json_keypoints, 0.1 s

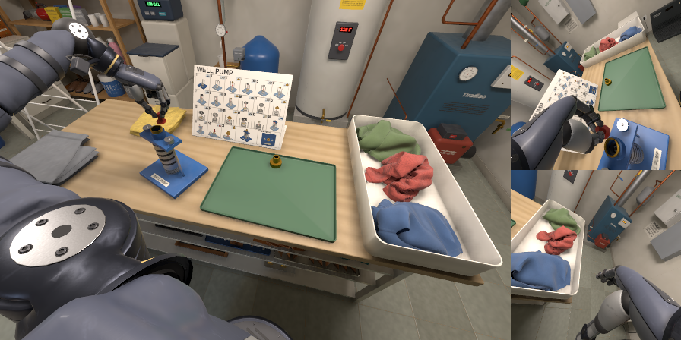R 516 -324 274, 0 0 -100, 100 0 0, 96, tips 15 -12 123, 21 106 124, 4 106 125, -13 107 122, -28 104 102. L 372 589 267, 1 -1 -100, -80 60 -1, 4, tips 15 -37 124, 24 -57 125, 6 -54 125, -10 -43 56, -22 -42 51. Base. Head 36 47. Camera 114 47 587, 55 40 -73, 59 -81 0
{"right": {"points": [515.9, -324.5, 394.2, 457.7, -324.5, 274.3, 573.7, -324.3, 274.2], "thumb": [14.9, -12.0, 123.1], "index": [21.1, 105.6, 124.2], "middle": [3.9, 106.3, 125.3], "ring": [-12.5, 106.7, 121.6], "little": [-28.2, 104.3, 102.2]}, "left": {"points": [371.1, 590.0, 386.8, 362.3, 596.2, 266.7, 381.3, 581.9, 266.9], "thumb": [15.4, -36.9, 124.2], "index": [23.7, -56.8, 125.2], "middle": [6.1, -54.5, 125.1], "ring": [-9.8, -42.6, 56.0], "little": [-21.7, -41.7, 51.1]}, "base": [0.0, 0.0, 0.000], "head": [0.627, 0.822]}

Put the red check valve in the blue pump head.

{"right": {"points": [516.0, -324.9, 394.0, 457.9, -324.8, 274.1, 573.9, -324.7, 274.0]}, "left": {"points": [358.7, 605.0, 382.0, 350.5, 610.8, 262.0, 366.6, 598.8, 262.0], "thumb": [15.6, -45.1, 121.8], "index": [22.7, -52.1, 123.5], "middle": [6.0, -50.7, 123.2], "ring": [-9.9, -42.8, 55.7], "little": [-21.3, -41.2, 51.6]}, "head": [0.626, 0.822]}
